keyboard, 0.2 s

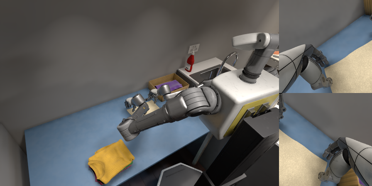R 174 1033 1097, -2 100 3, -55 -3 84, 47, tips 13 18 134, 25 81 136, 6 82 135, -11 83 132. L -12 1031 984, -1 100 3, 55 3 -83, 43, tips 14 -22 134, 25 -81 136, 6 -82 135, -12 -83 131. Base. Camera 1081, 4 66 75, 100 -5 0

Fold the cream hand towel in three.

R> f3 x1 thumb 0 -6 1 index 0 4 1 middle 0 3 0 L> f3 w1 z3 thumb -1 10 1 index 0 -6 0 middle 0 -3 1
